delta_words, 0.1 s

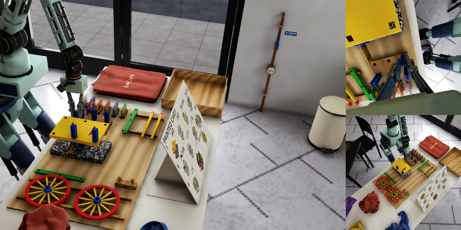R -352 991 1404, -1 100 0, -98 -1 20, 17. Base. Camera 1070, 4 57 82, 100 -7 0

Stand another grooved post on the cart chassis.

R up 3 close 17 B500500500
